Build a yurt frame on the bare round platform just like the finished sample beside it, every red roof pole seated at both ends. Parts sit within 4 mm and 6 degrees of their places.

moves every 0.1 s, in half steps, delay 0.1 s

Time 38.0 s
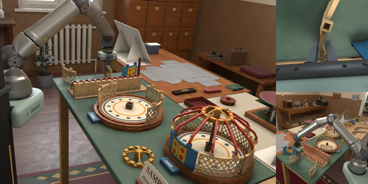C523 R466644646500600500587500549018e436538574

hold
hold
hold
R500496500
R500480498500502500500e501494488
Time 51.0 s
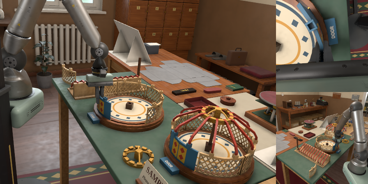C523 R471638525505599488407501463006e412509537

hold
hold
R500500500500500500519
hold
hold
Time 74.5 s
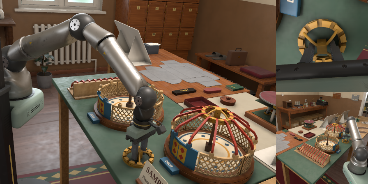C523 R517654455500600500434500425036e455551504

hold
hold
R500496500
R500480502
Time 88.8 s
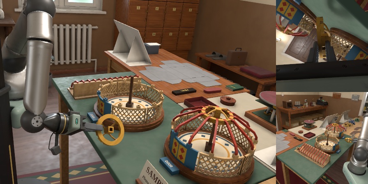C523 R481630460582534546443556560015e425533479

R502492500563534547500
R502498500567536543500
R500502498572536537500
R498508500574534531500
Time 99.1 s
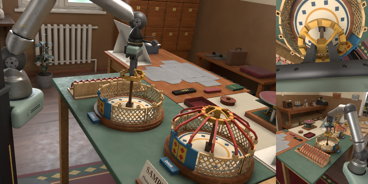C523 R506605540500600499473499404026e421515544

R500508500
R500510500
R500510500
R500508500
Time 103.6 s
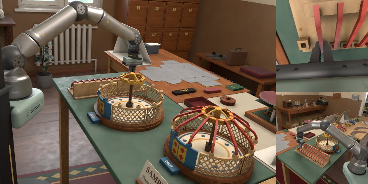C523 R505641630500600500412500452006e431548590

R525414426500546500500
R536436394500564502500
R540450381500572502500
R541458379498574500500
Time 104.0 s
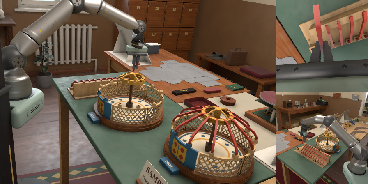C523 R511621611500600501401500489006e430537580

R541464375498572500500
R543466375500572500500
R543470375500572500500
R543480379500566500500
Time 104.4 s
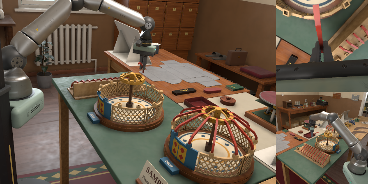C523 R521613584500600501410500544006e434534572

R538502390500550500500
R528522416498532500500
R515532459498514500500
R505532490
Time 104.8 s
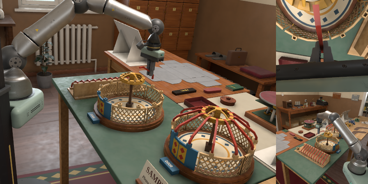C523 R528615562500600500430500572006e440537567

R500518500500500500500
hold
hold
hold
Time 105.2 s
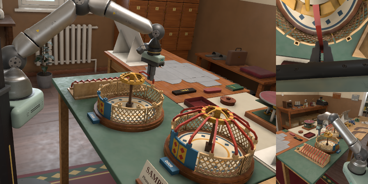C523 R528618562500600500431500572006e440538567

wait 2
R500504500
R500508500
R500510500
R500510500
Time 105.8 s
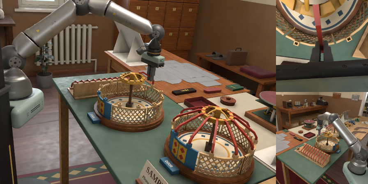C523 R528619562500600500431500572006e440538567

R500510500
R500512500
R500512500
R500510500
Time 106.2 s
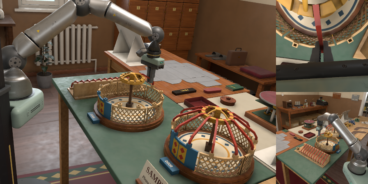C523 R528622562500600500431500572006e441539568

R500506500
hold
hold
R500500500500500500516
hold
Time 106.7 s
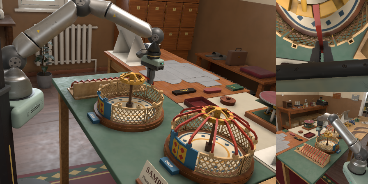C523 R528623562500600500431500572008e441539568

hold
hold
R500490500
R500466500
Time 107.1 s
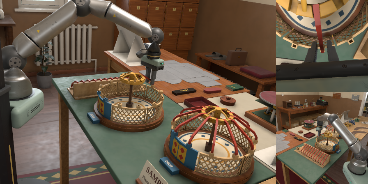C523 R528622562500600500431500572022e441539568

R493446514500494500500
R479440547500482500500
R462456580500466500500
R451496605500444500500
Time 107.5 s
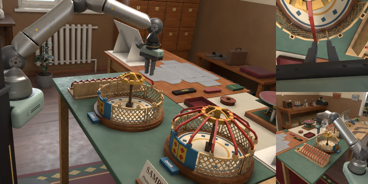C523 R523610572500600500421500561022e435533569

R446528616500428500500
R445542620500424500500
R446546618500424500500
R446548616500424500500
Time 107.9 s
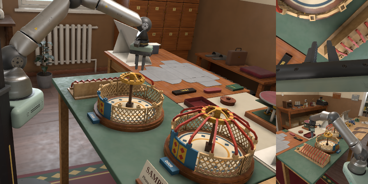C523 R513617595500600500401500516022e429532575

R444552616500426500500
R446560612500428500500
R455570597500440500500
R472586562500466500500
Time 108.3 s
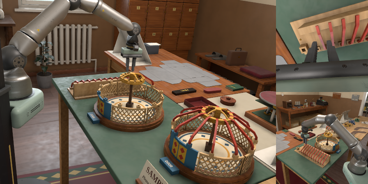C523 R500632622500600500410500457022e425537586

R486588531502486500500
R495568512
R498540502
R500516498
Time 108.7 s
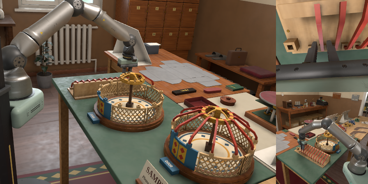C523 R498647626500600500413500451022e428544590

hold
hold
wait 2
R500500500500500500478
hold
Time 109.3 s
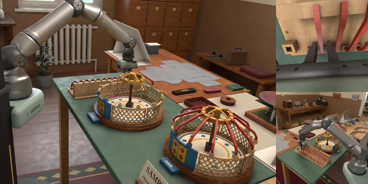C523 R498647626500600501413500451019e428544590

hold
hold
R500494500
R500478500
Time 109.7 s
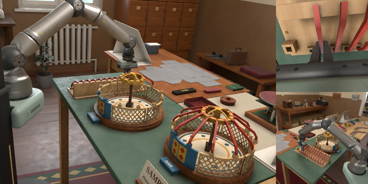C523 R498647626500600500413500451006e428544590

R500454496
R501426488498496500500
R504410472498484500500
R508406444500464502500
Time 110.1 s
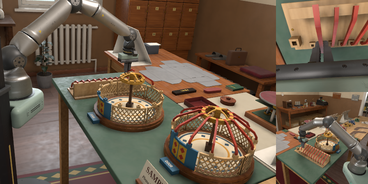C523 R498635624501600500414500448006e425539587

R512412417500446502500
R513422399500428500500
R514432393500418500500
R514438391500416502500
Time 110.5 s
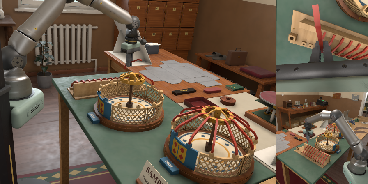C523 R501614602501600501454501411006e423524569

R514440391498416502500
R514440389498416500500
R516440389500414500500
R516440389500414500500
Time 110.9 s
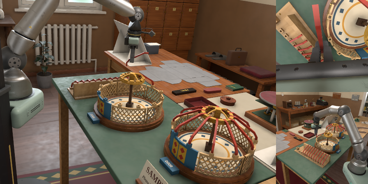C523 R504601577500600500517500401006e421516553

R516444387500416500500
R514452385498416500500
R516464381498414500500
R517480377500414500500
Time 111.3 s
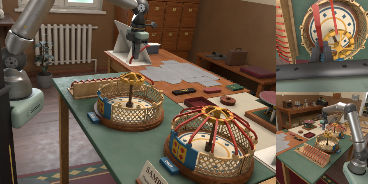C523 R508590552500600500574500432006e420513541

R517504377500416500500
R516528381500414500500
R514550387498416500500
R513568395498424500500e528518448
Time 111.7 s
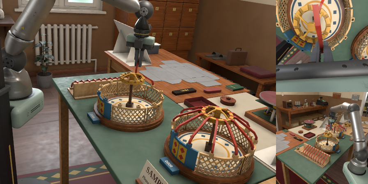C523 R511595525500600500600500491006e424515531

R512582413500438500500e531522452
R508588438500460498500
R504582466500480498500
R501560484500492500500
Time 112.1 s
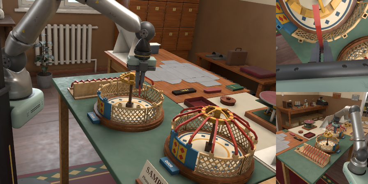C523 R513614511500600500597500523006e431520523

R500536496
hold
hold
R500500500
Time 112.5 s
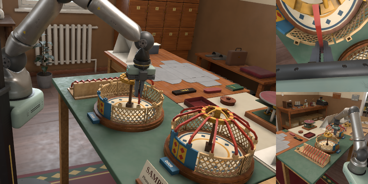C523 R513618510500600500597500524006e432521522

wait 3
R500504500
R500508500
R500510500500498498500
R500510502
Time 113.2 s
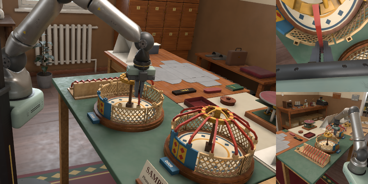C523 R513620510500600500597500524006e433521522

R500510500
R500510500
R500510500
R500510500
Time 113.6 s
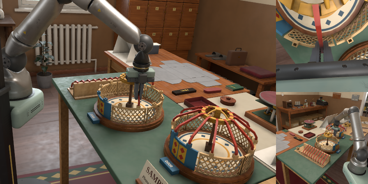C523 R513622510500600500597500525006e433522522

hold
R500502500
hold
hold
R500502500500500500516
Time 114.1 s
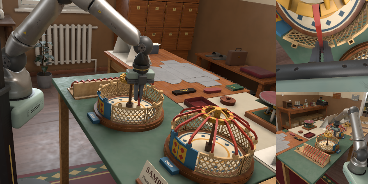C523 R513623510501600500597499525006e434522522

hold
hold
hold
R500490500
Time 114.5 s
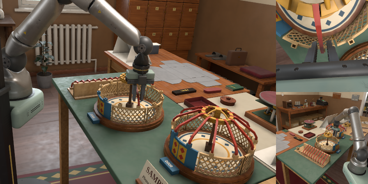C523 R513623510501600500597499525022e434522522

R500466500
R500436504500504500500
R497408516500512500500
R493398542500528502500
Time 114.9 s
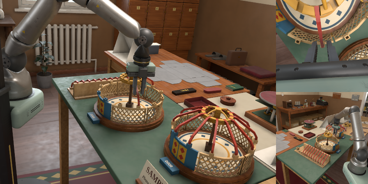C523 R513610512501600500598499521022e429518523

R484416581500556502500
R478446611500578500500
R475470627500590500500
R475488629500594502500
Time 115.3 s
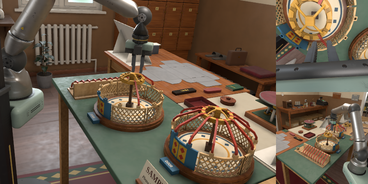C523 R508596534501600500594499467022e421513534

R475506631500596502500
R475518629500598500500
R475530629500598500500
R475542625502596500500
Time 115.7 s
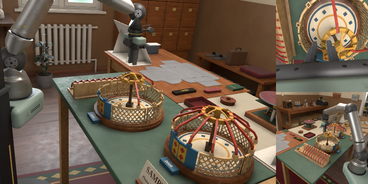C523 R503600563500600499547499412022e418513546

R475552621502596500500
R476556619500598500500
R478562617500598500500
R478564617502596500500
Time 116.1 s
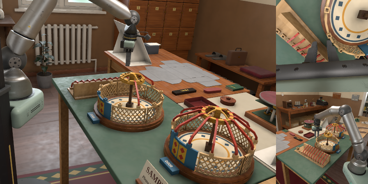C523 R497612590500600499475499403022e419518561

R478564615502596500500
R478566613500592500500e505542575
R478574607500576498500
R482584589500554498500
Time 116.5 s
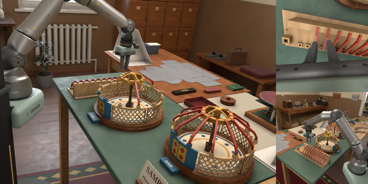C523 R493625612499600500424499435022e420525574

R490592555500528500500
R496588524502510500500
R500562506
R500536502
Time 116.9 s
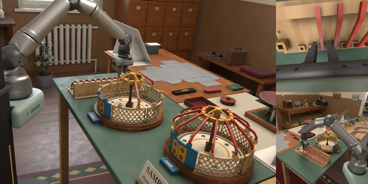C523 R491644622499600500413499451022e423536586

R500516500500500500500
hold
hold
hold
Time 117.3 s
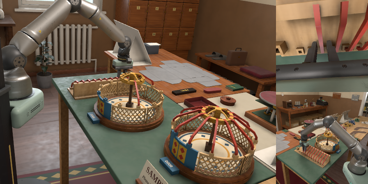C523 R491647622500600500413500451022e424539588

R500500500500500500478
hold
hold
hold
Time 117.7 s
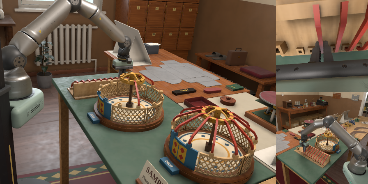C523 R491647622500600500413500451006e424538587

R500498500
R500484500
R500466498
R501436492500504500500
R503408484500508500500
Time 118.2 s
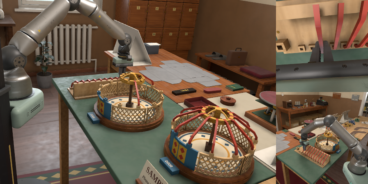C523 R491639622500600500412500452006e422535585

R507402454500510500500
R510416418500514500500
R514432393500516500500
R516444383500518502500
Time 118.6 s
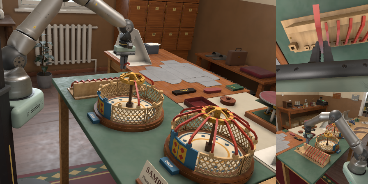C523 R493620606501600501408501461006e417523574

R517454377498518502500
R517462377498516500500
R516482387500514500500
R515508401500510500500
